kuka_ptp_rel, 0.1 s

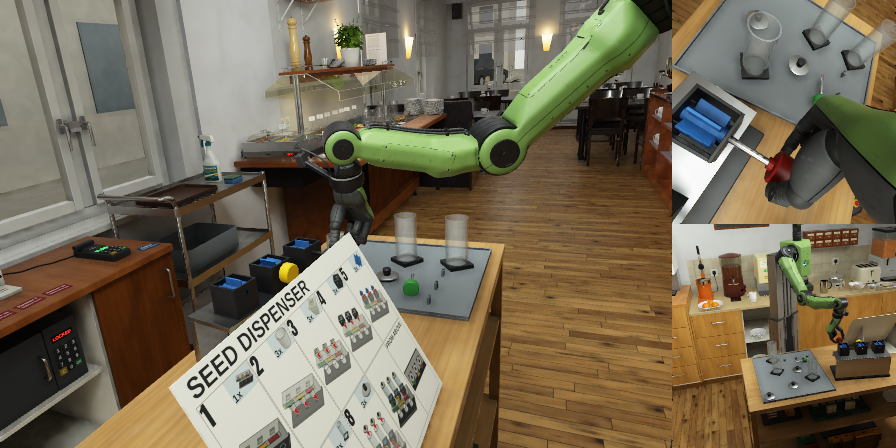R joints 40 13 61 -107 126, 598 -308 176, 34 29 -90, -62 -65 -44, 20, tips 15 22 124, 15 68 125, 7 45 63, -11 43 56. Torso joints 935. Base. Camera 768 552 519, -18 -94 -30, -97 21 -8

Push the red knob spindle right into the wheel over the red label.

PTP_REL {A1 0.58, A2 0.18, A3 -1.09, A4 0.54, A5 -0.23}
GRIP(5.2)
